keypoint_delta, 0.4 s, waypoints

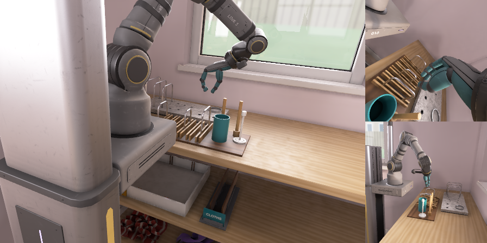R 108 203 845, -10 99 10, -91 -13 39, 13, tips 12 27 104, 18 52 105, 4 52 105. Base. Camera 388, 2 37 93, 100 -6 0

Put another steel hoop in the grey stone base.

R500569500505500498497500501t501499500i502501500m502501500 B500500500
